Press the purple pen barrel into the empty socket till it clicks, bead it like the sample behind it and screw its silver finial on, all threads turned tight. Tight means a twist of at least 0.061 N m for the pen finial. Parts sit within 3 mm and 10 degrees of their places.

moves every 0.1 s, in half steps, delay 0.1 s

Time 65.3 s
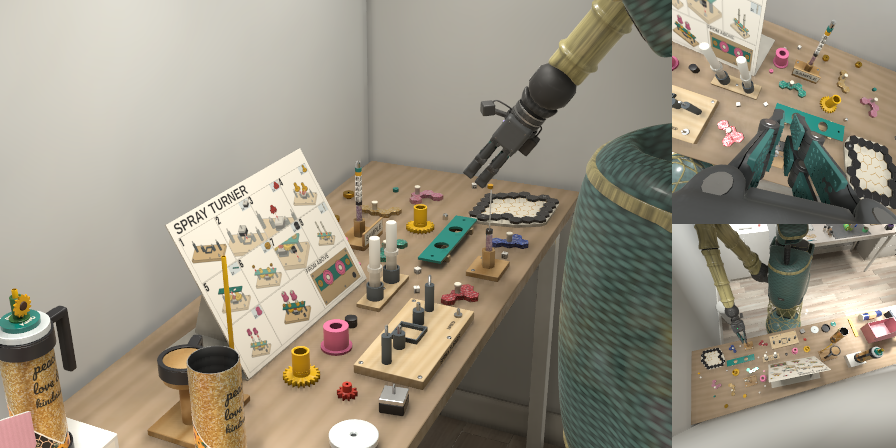C524 R566674695448582524541500591011e659533640

hold
R510500501
R518502503
R520504502
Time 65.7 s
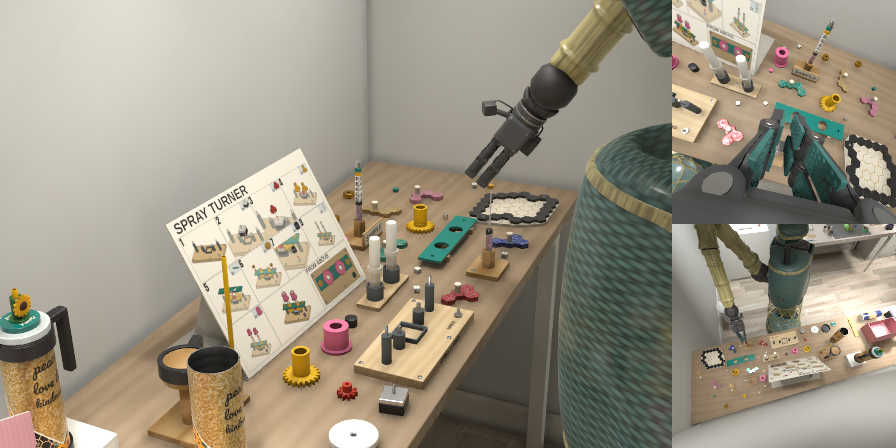C524 R567674695448582524541500591011e660533640

R514508501
R505508501
R501508502
R500508500
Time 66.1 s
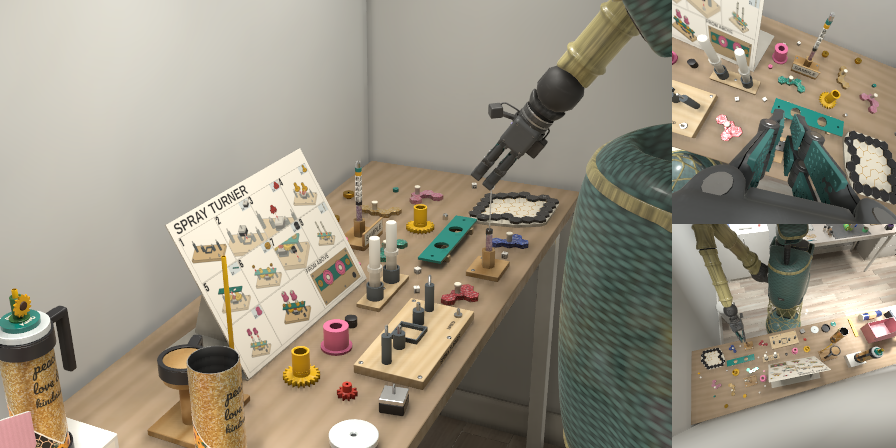C524 R570675695448582524541500591011e664534642

R500508500
hold
R499502498
R499500498
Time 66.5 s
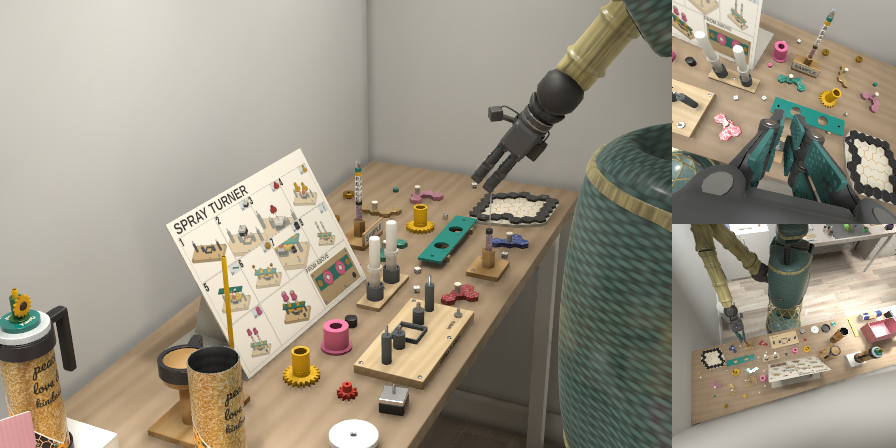C524 R570677696448582524541500591011e664536644

hold
R500502500
R499520498
R499542498
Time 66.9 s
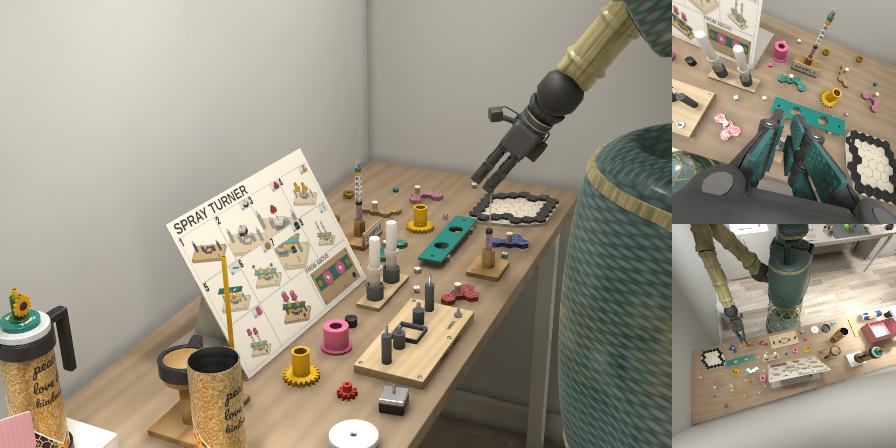C524 R570677695448582524541500591011e665536645

R500558500
R500564500
R499560498
R499554498
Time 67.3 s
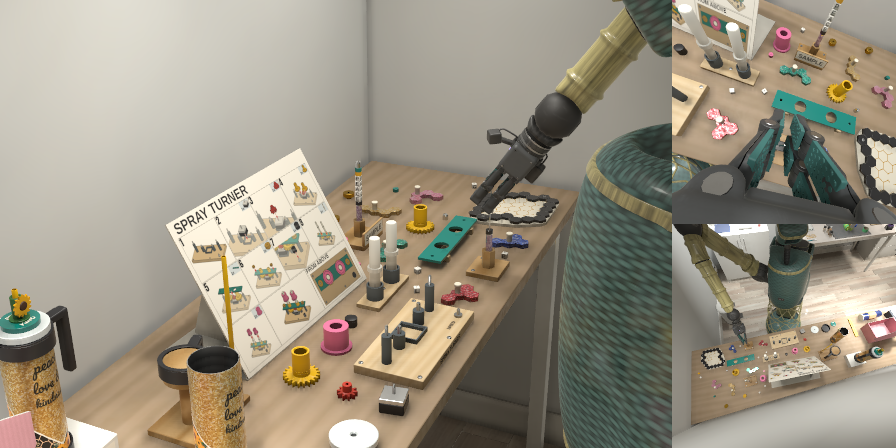C524 R570690695448582524541500591011e671547660

R499538498
R499524498
hold
R499502498500500500521
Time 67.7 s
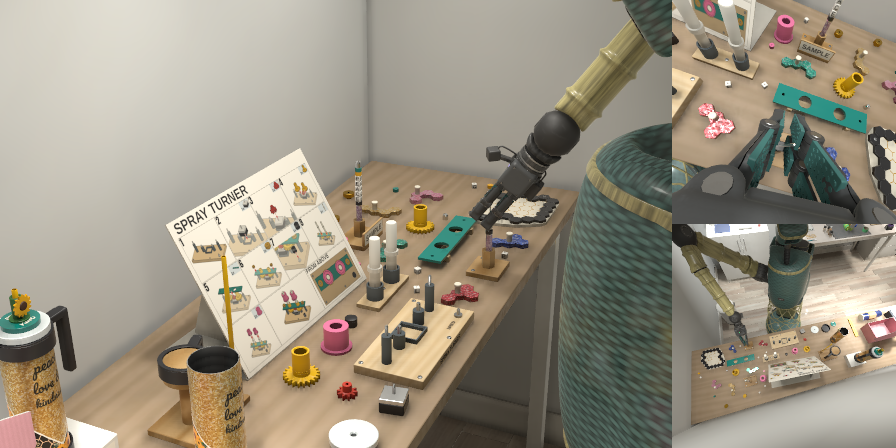C524 R570697695448582524541500591011e676558671

hold
hold
hold
hold
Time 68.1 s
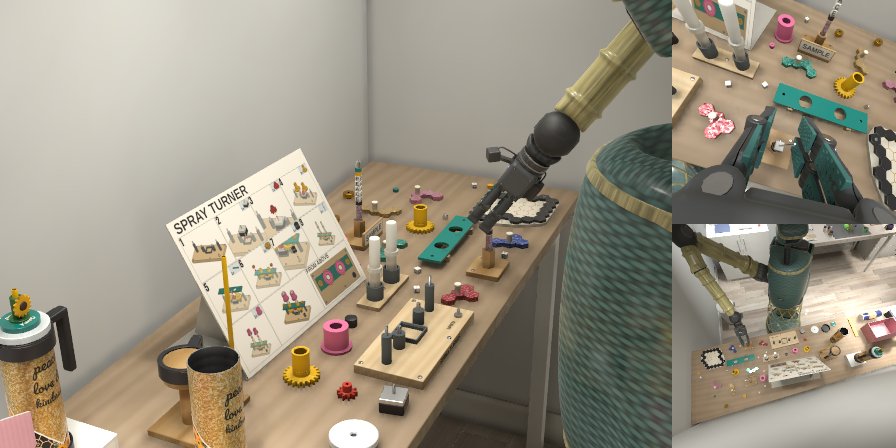C524 R569697695448582524541500591032e676558672

hold
R502476499
R503448498
R503420493
R503402493
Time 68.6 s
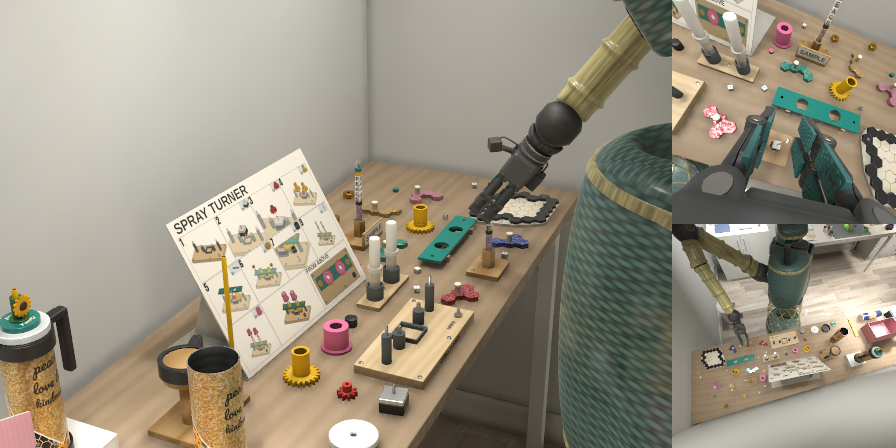C524 R570690695447582524541500591032e675552666

R504392500
R506398510
R506438545
R506484587e450498498
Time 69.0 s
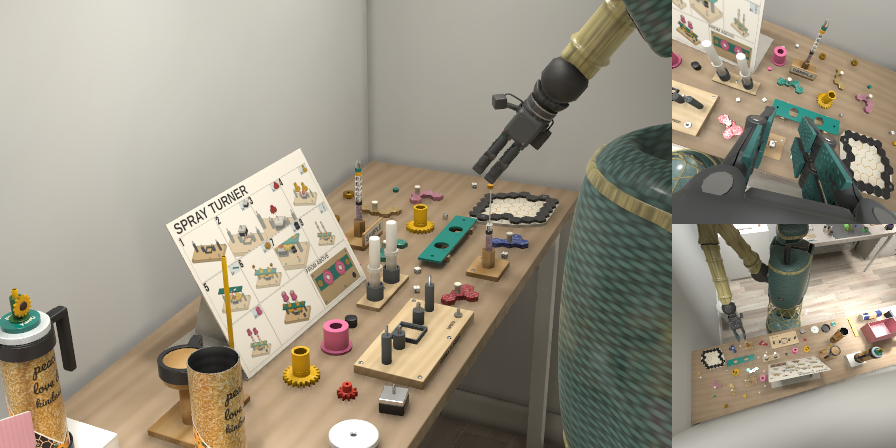C524 R571669696447582524541500591032e662531635

R507514612e465522547
R509520616e471528560
R509514607e475530562
R508514605e475534562
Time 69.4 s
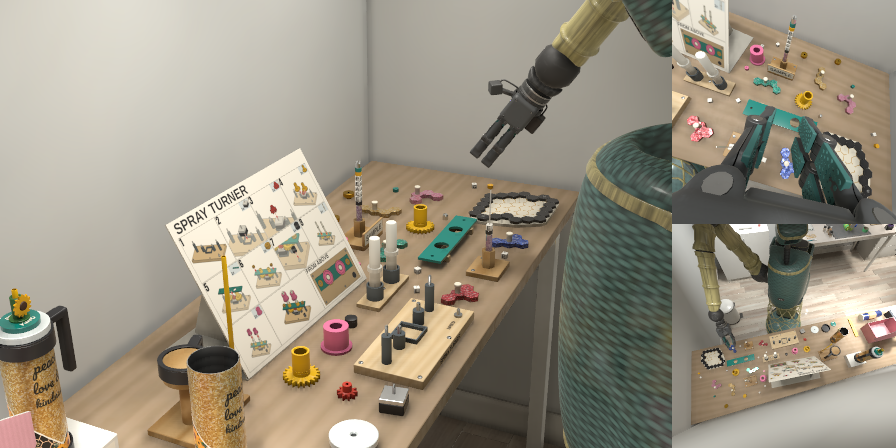C524 R573670719448582523541500591032e652533639

R508518610e475538562
R509520611500502500500e475540559
R507516608
R507516608
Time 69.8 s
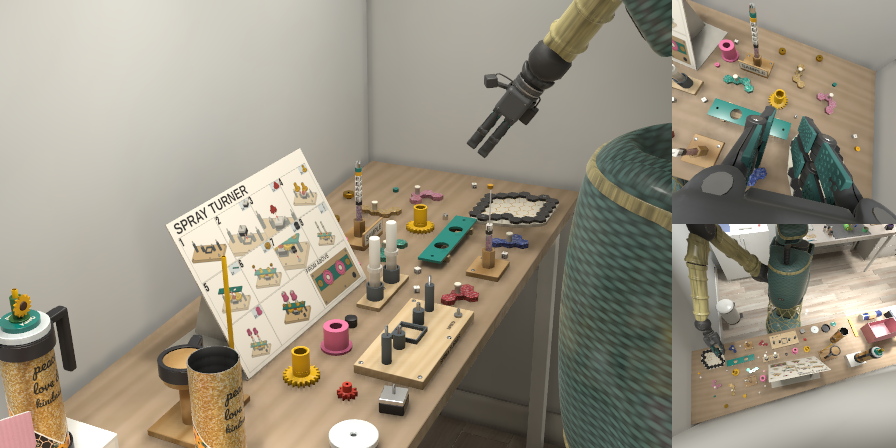C524 R575674743448582523541501591032e645541652

R507516608
R508518610503502501500
R508516610
R507516608
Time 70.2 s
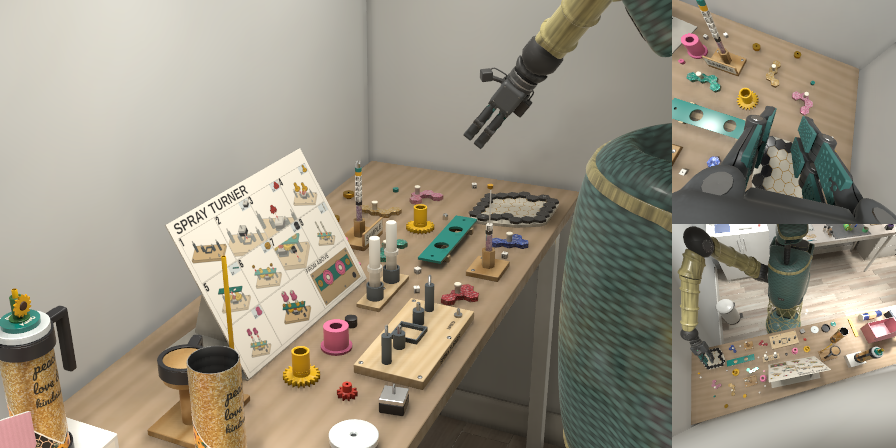C524 R576678766448582524542500591032e639551665

R507520608
R508526605
R507536601
R506548595
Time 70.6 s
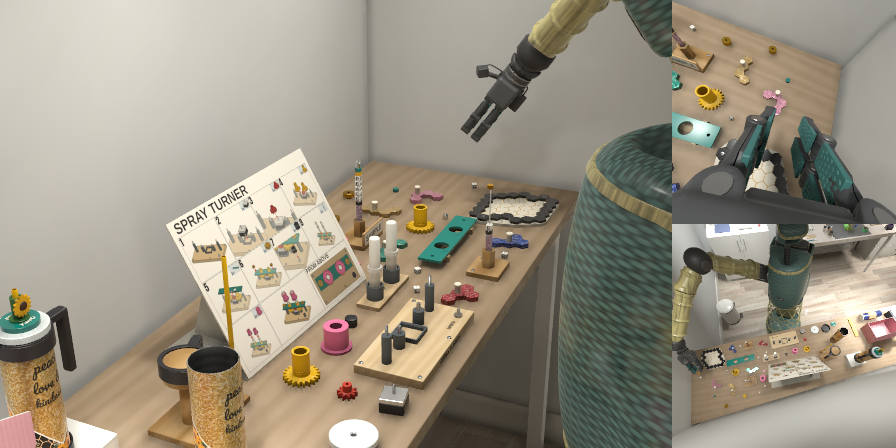C524 R578682789448582524542500591032e634565678

R506558579
R504566561
R503570543
R502576529
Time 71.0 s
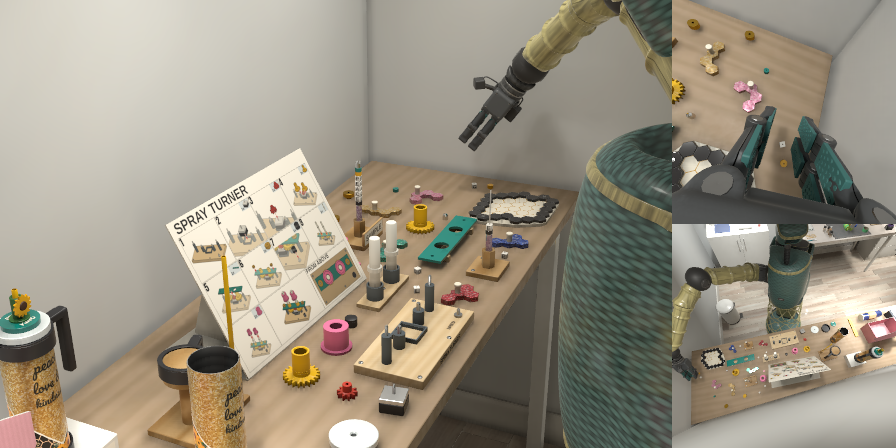C524 R579695805448582524542500591032e631583690

R500580516
R500580507
R500562500
R502542499500502500500
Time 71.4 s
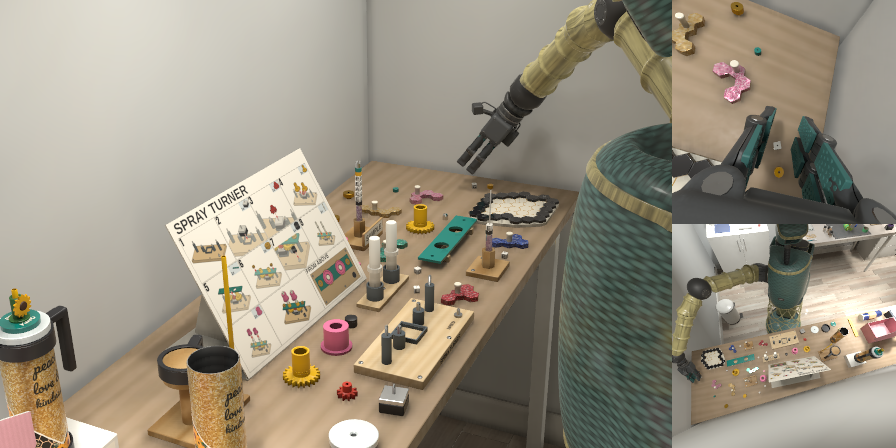C524 R579712809448582524542500591032e632596697

R499520498
R496510498
hold
hold
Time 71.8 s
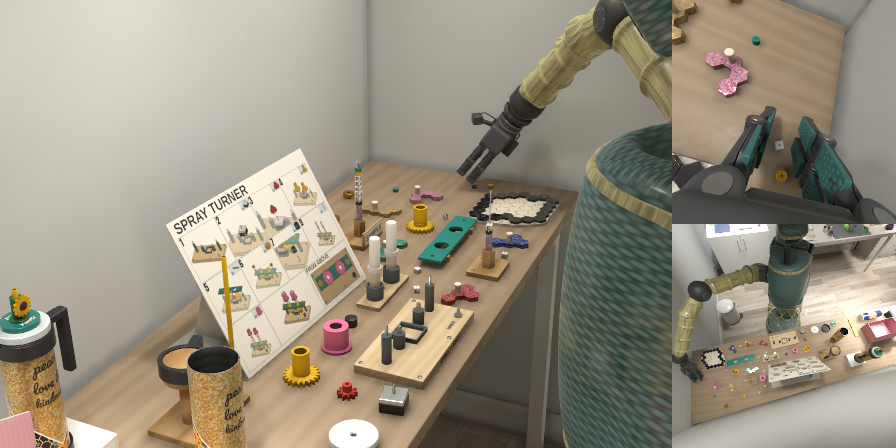C524 R579717809448582524543500590032e632600699

hold
R498510501500500500495
R497520502
R497522502
R497516499
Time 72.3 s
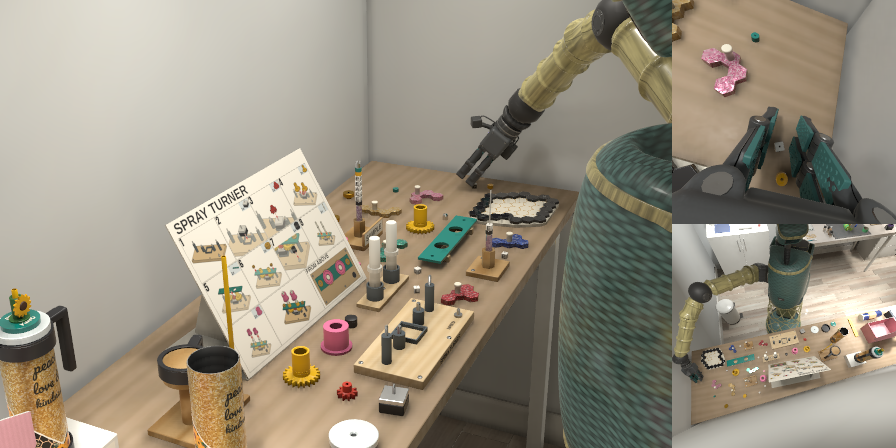C524 R579719809448582524543500590027e631602700

R499510498
R499508498
hold
hold
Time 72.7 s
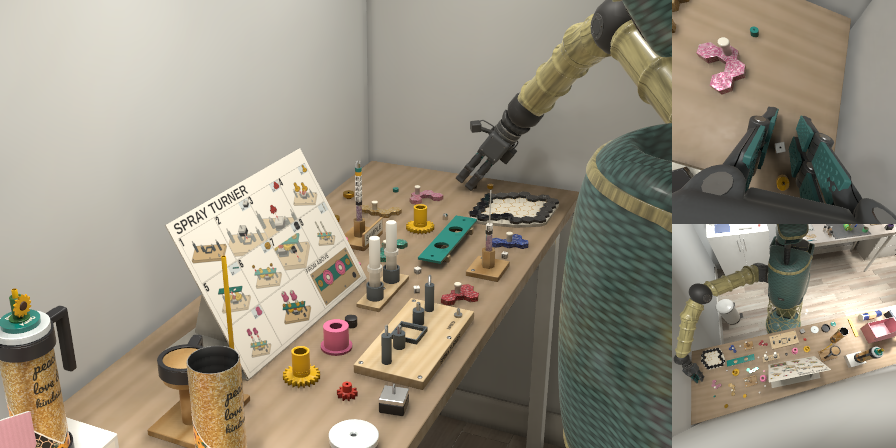C524 R579722809448582525543500590027e631604701

R500502500500500500473
hold
R499502498
hold
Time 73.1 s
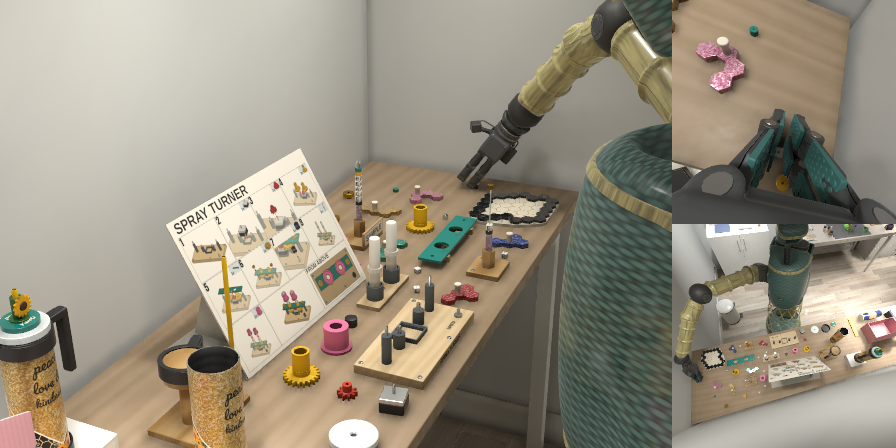C524 R579722809448582525543500590011e631604701

hold
hold
R499478498
R499450498
R500416496
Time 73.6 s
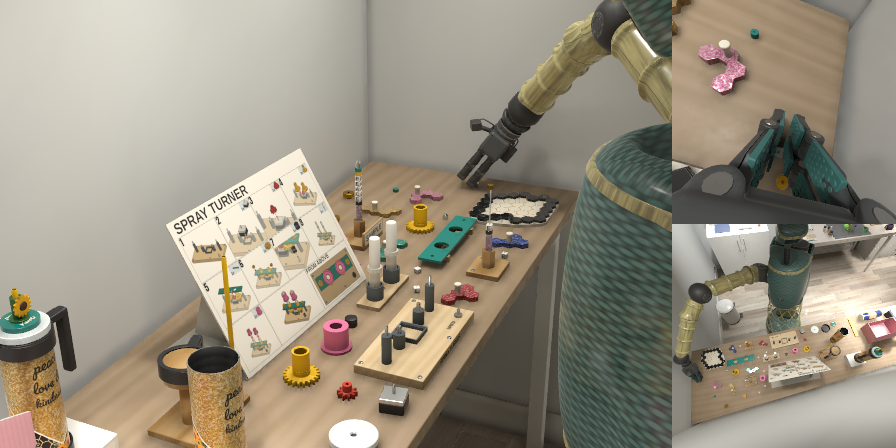C524 R579719809448582525543500590011e632603700

R498400489
R495392477
R495398461
R493406441
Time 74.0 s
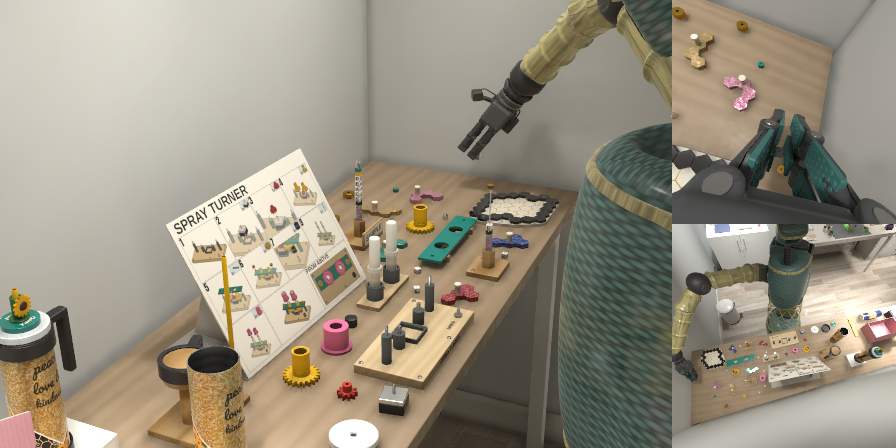C524 R578698806448582525543500590011e632589694

R489420425
R490438410
R488454400
R487470393e507426438
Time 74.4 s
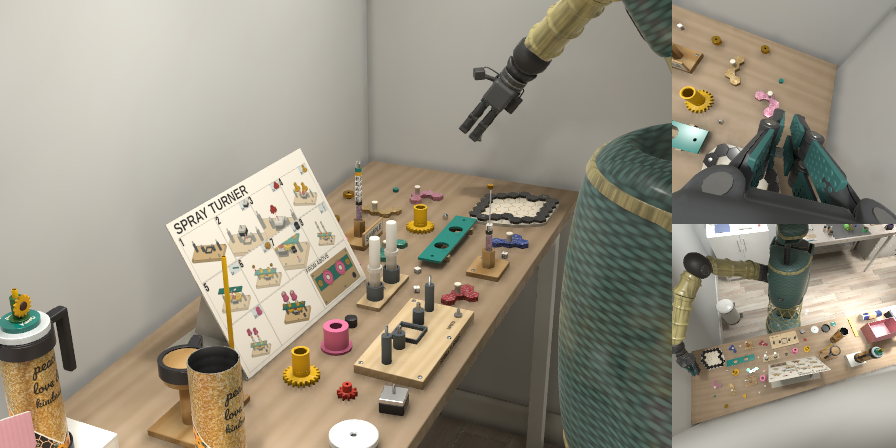C524 R576683789448582525543500590011e634569681

R486480392499498498500
R485484390
R486484389
R486484389
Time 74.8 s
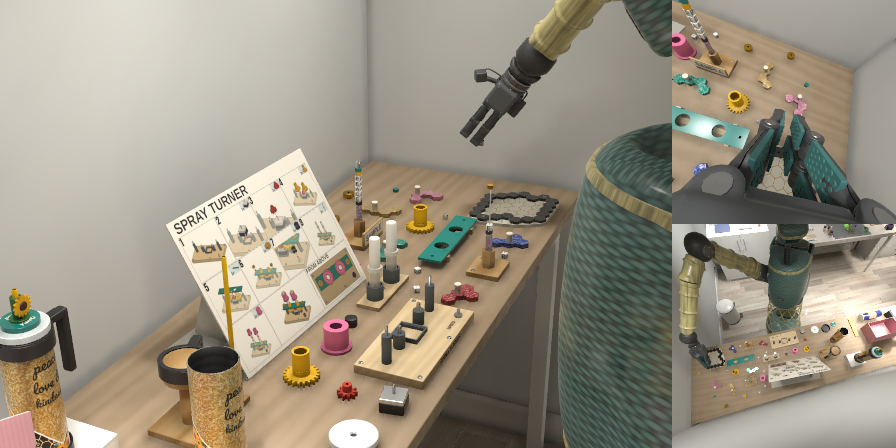C524 R574678766448582525543499590011e637554668

R486486389
R484486388
R486486389498498501500
R486484389
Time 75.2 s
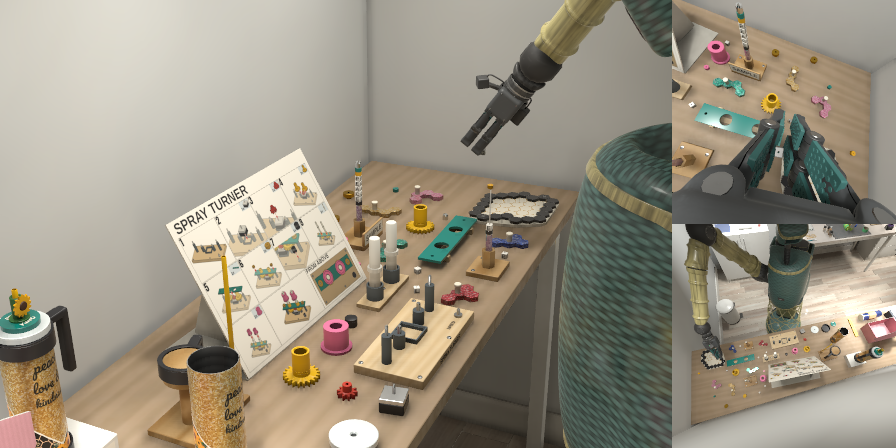C524 R571675742448582525543499590011e642543656

R487484391
R485484390
R485486390499498498500
R486486392
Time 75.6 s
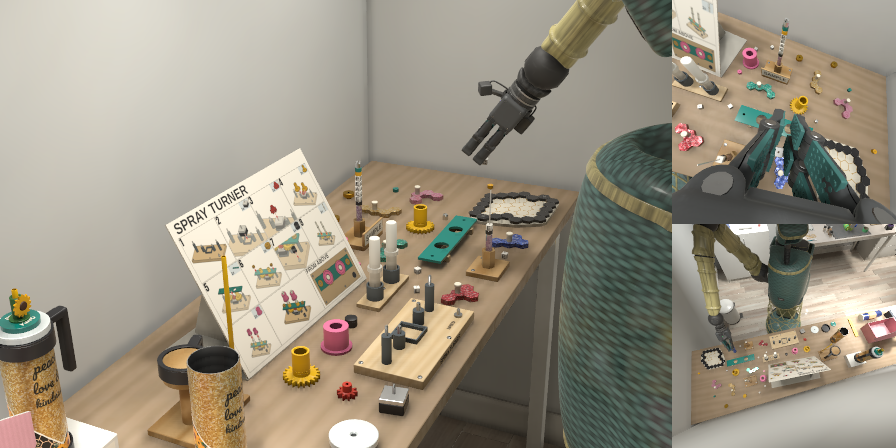C524 R568671718448582525542500591011e649535644

R486486396
R488496411
R491506435
R495518465
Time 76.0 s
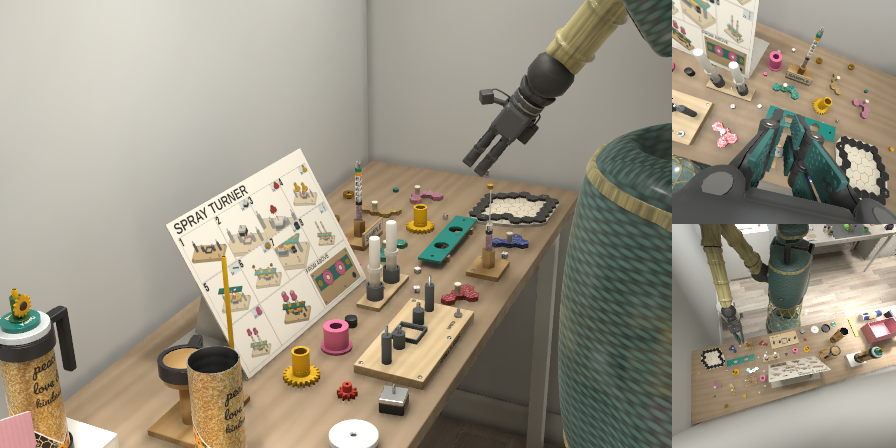C524 R566670698448582525542499591011e653530634

R498524485
R500520496
R499510498
hold
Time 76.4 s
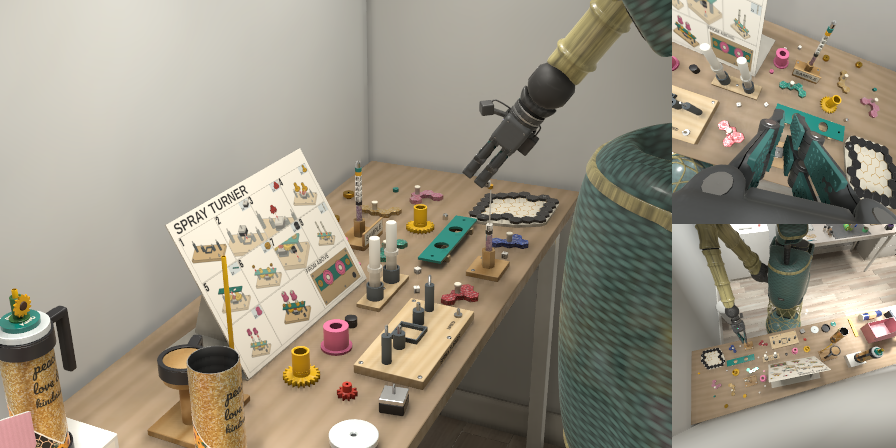C524 R565674695448582524541500591011e658532639

R499500498
hold
hold
hold
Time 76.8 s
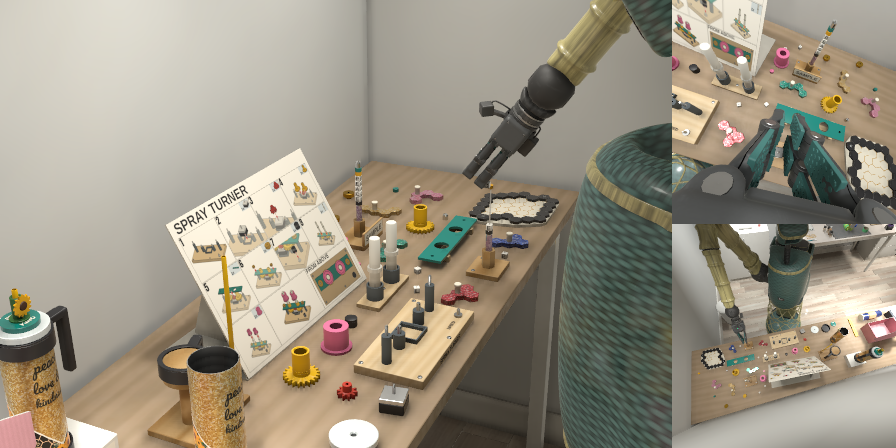C524 R565674694448582524541500591011e658533640

hold
R495500503
R490500506
R491500505
R495498503
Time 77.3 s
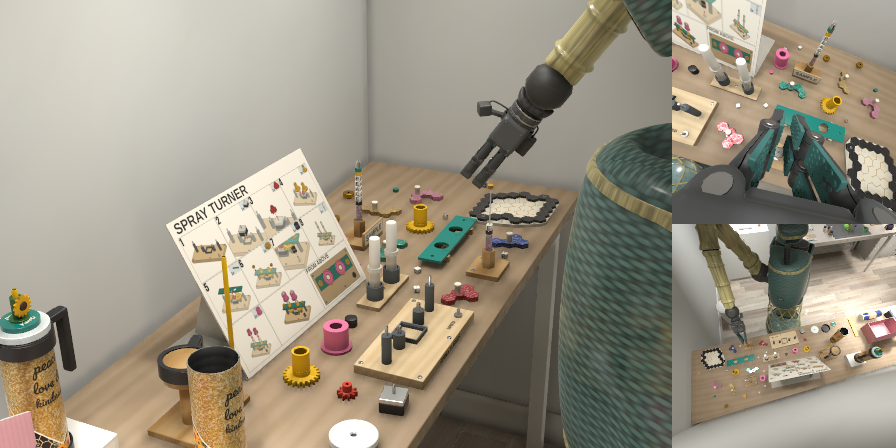C524 R564674695448582524541500591011e657533640

hold
hold
R500500500
hold
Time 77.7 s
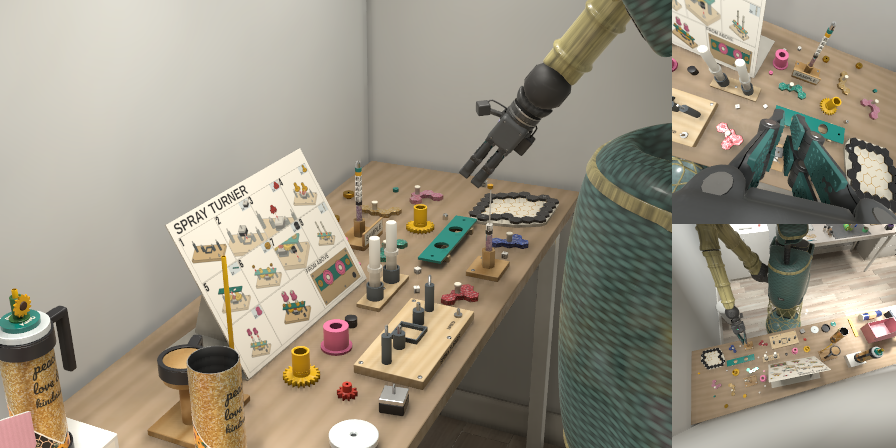C524 R564674696448582524541500591011e656533640

hold
R509502499
R518504499
R519504500
R513506499
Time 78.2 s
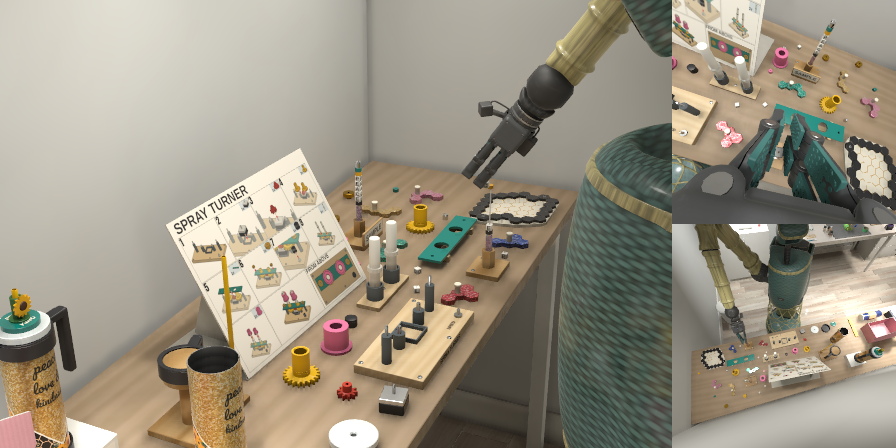C524 R566674696448582524542500591011e658533640

R506508499
R502508499
R500508500
R500508500
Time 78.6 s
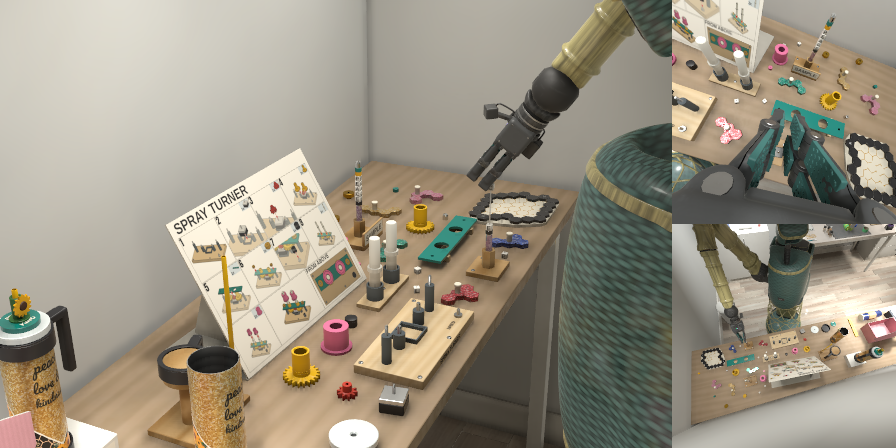C524 R568676696448582524541500591011e661534643

hold
R499502498
hold
hold
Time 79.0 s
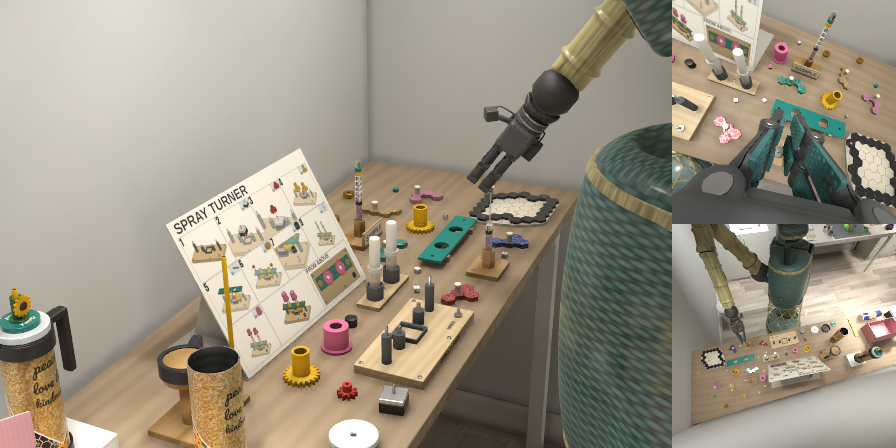C524 R568677696448582524541500591011e662535644

R500518500
R500538500
R500554504
R500556504
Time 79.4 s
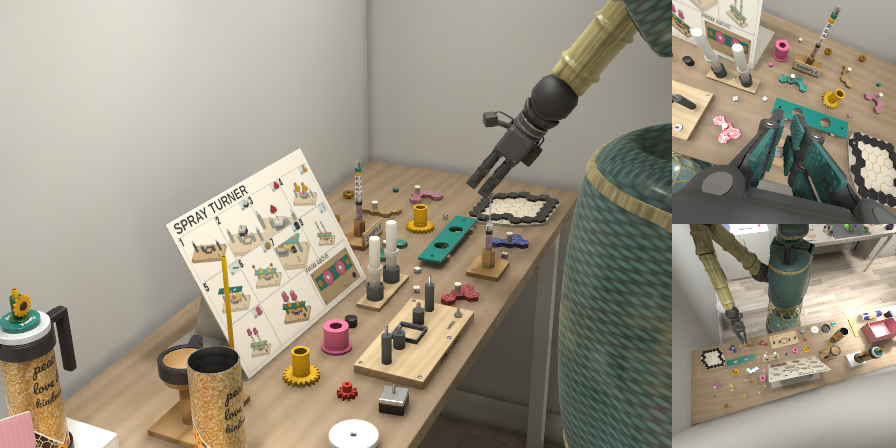C524 R568681695448582524542500591011e665539650

R500552500
R502542499
R500530500
R500518500
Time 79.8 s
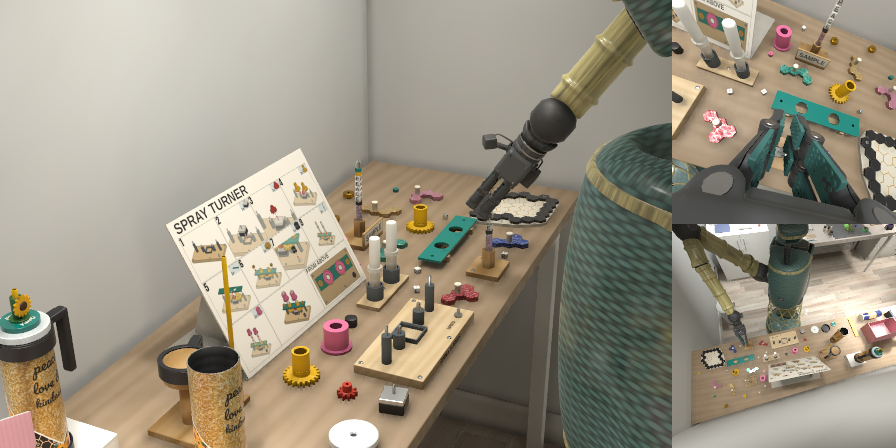C524 R568692696448582524541500591011e672552666

R499508498
R499502498500500500521
hold
hold
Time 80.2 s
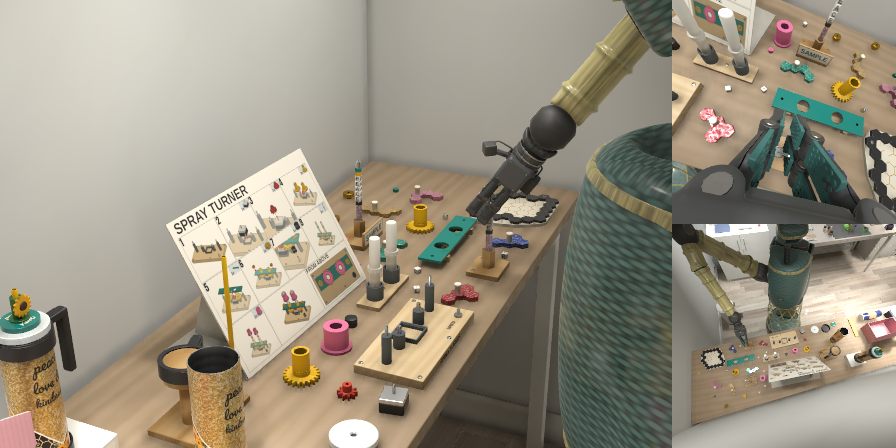C524 R568695696448582524542500591012e673555669

hold
hold
hold
R502476499
R503448498
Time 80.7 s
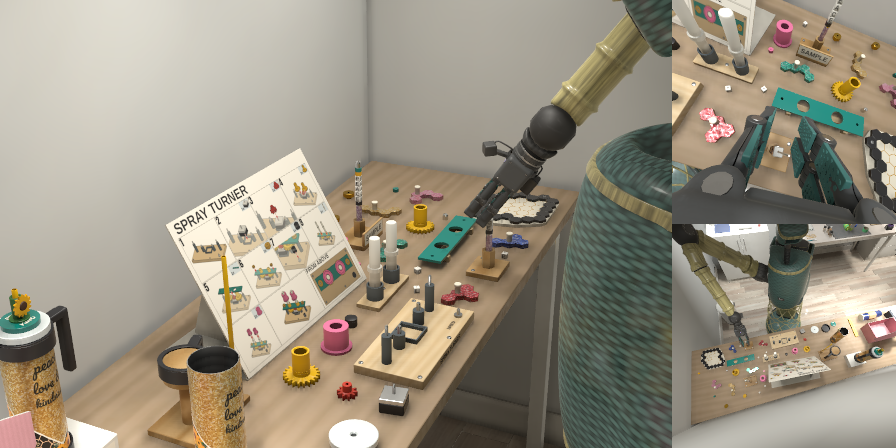C524 R568695696448582524542500591032e673555669

R504418495
R503408493
R501438497
R500478500
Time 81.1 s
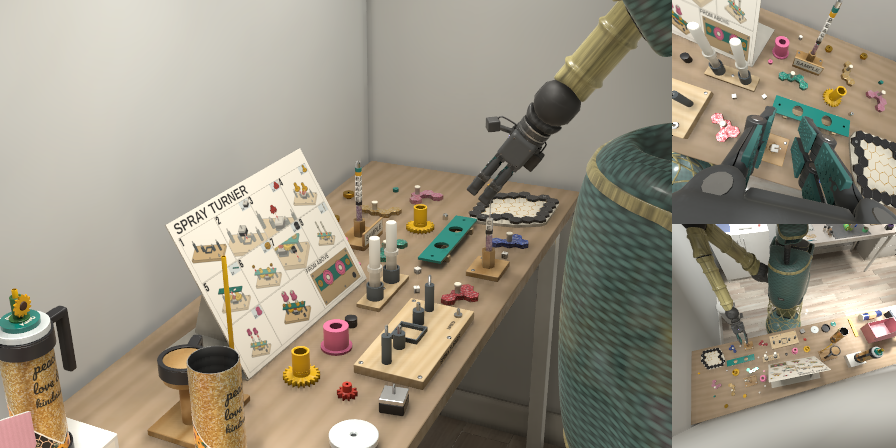C524 R569680696448582524541500591032e666538649

R502502503
hold
Re509504506
hold
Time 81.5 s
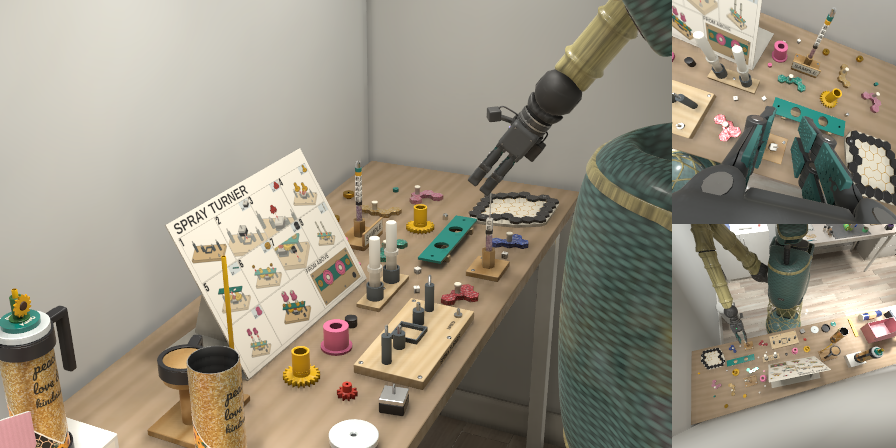C524 R569677696448582524542500591032e663535644

hold
R501502502
hold
Re503502501
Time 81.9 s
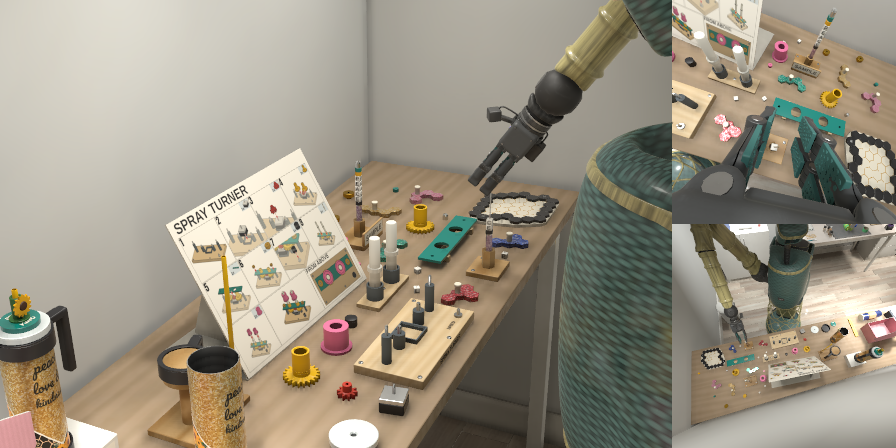C524 R569677696448582524542500591032e664536645

R500496500e503500498
R493464504e500484469
R479432508500502500500e490468441
R448438522501506497500e450474453
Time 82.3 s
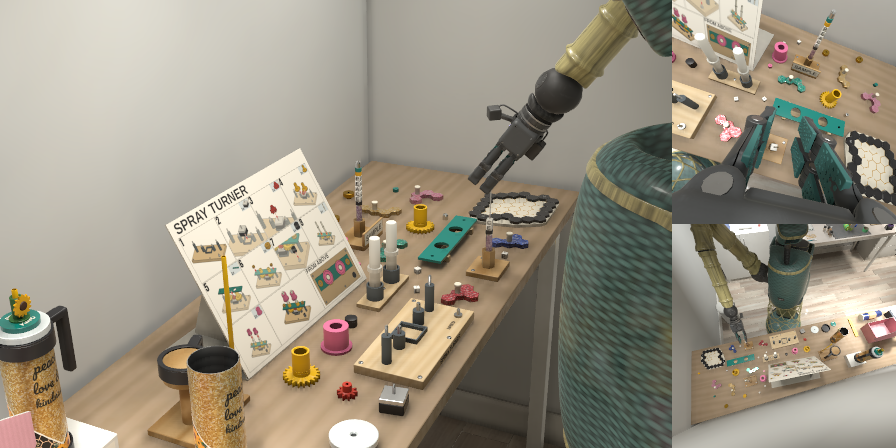C524 R569675696447582524541500591032e664535643

R417474536501510497500e409492489
R398506548500512500500e388508512
R396508549498512501500e385514511
R400502544501512502500
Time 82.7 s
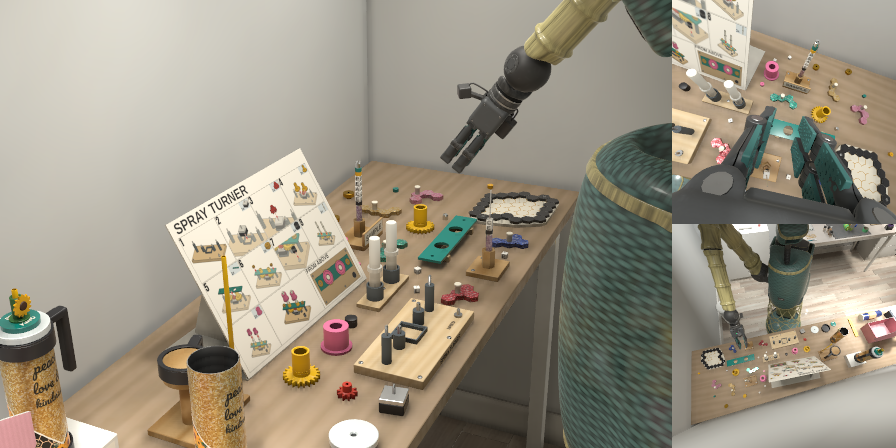C524 R553667703450582527547500588032e648532638

R400500544501512502500
R396504549501512502500
R396504549501510502500
R400502547501510502500
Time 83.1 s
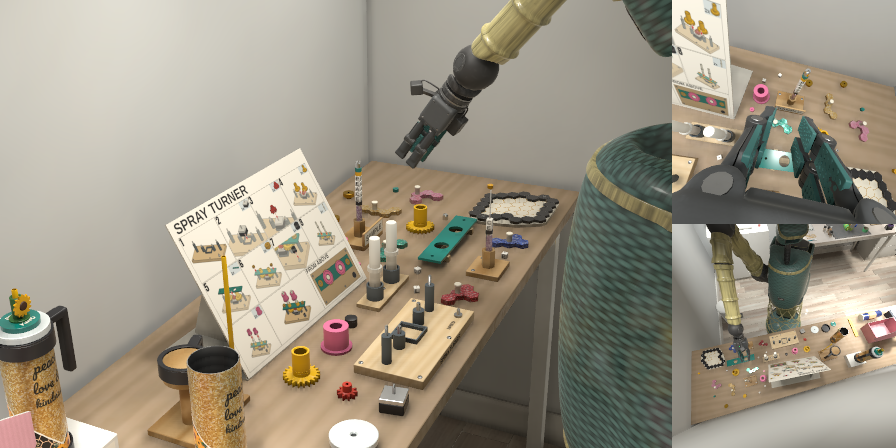C524 R532668713452582531554500584032e623537638

R401502546501512502500
R400504547503512501500e391546486
R397506546502512499500e394552487
R400510547501512502500e399560491
